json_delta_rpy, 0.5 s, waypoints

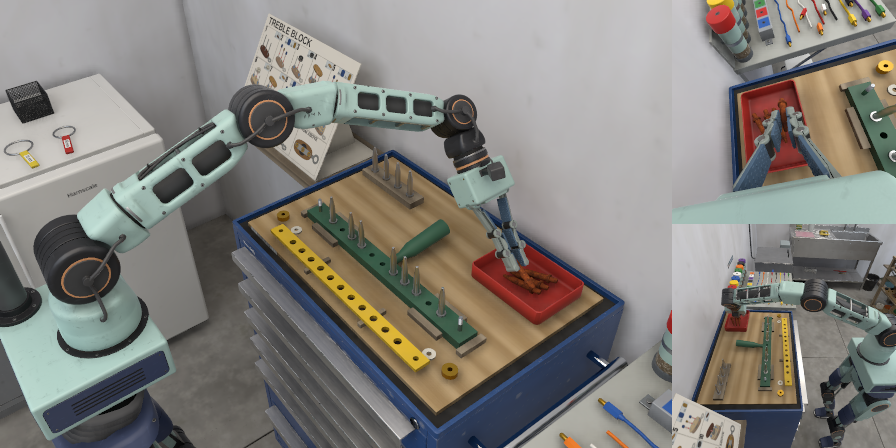R 690 -307 91, 0 -64 -77, -100 1 -1, 11. Base. Camera -55 -866 905, 43 65 -63, 81 -58 -6

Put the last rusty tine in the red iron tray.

{"arm": {"position": {"x": -0.4, "y": 0.7, "z": -35.4}, "rotation": {"roll": -0.1, "pitch": 0.1, "yaw": 0.4}, "grip": 0.17}, "base": {"forward": 0.0, "left": 0.2, "turn_left": 0.0}}
